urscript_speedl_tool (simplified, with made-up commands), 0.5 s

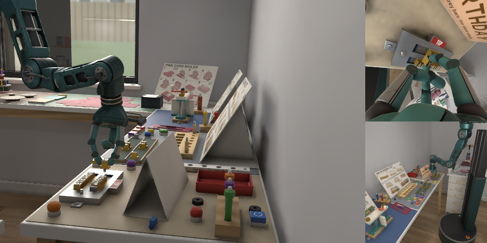R -196 303 937, -3 91 -41, -10 -41 -91, 25, tips 0 30 107, 15 8 155, -14 8 155. Base. Camera 372, 1 20 98, 100 -4 0

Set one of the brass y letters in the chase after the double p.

speedl(in_tool([0.000, -0.003, 0.041, 0.00, 0.00, 0.00]), a=5)
rq_move(236)
set_thumb([0.000, 0.000, 0.000])
set_index([0.000, 0.000, 0.000])
set_middle([0.000, 0.000, 0.000])
set_base([0.000, 0.000, 0.000])
